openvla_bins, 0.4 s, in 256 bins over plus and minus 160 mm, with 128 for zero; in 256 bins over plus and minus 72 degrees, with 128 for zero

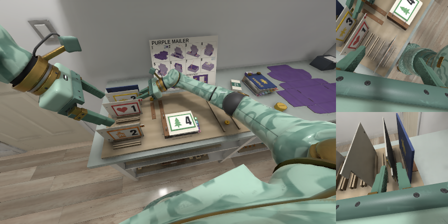R -153 -85 595, -90 37 24, -17 -79 59, 21. L -183 -15 318, 40 37 84, 51 67 -54, 110. Base. Head -21 51. Camera 505, 0 -63 -78

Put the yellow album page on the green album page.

122 132 130 128 128 128 49 128 128 128 128 128 128 255 128 128 128 128 128
